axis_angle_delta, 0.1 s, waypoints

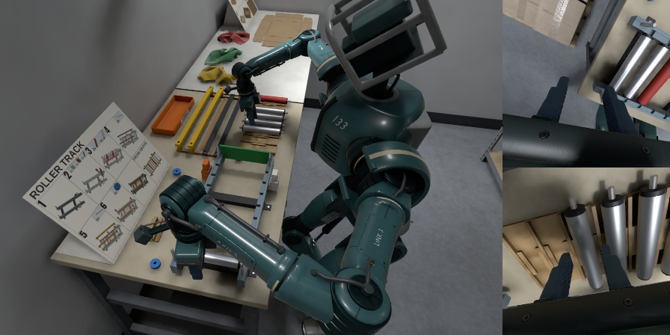R 325 -384 73, -20 4 -98, -20 -98 0, 37. L 448 344 232, 0 0 -100, 0 -100 0, 45. Base. Camera 338 681 843, 0 -71 -70, -100 0 0

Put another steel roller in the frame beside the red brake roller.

right position: 0.0 0.0 -0.2; rotation: 0.60 0.30 -0.74 0.6; gripper: 3.8
left position: 0.0 -0.1 0.1; rotation: -0.86 -0.49 0.13 0.2
base: 0.0 0.0 0.0
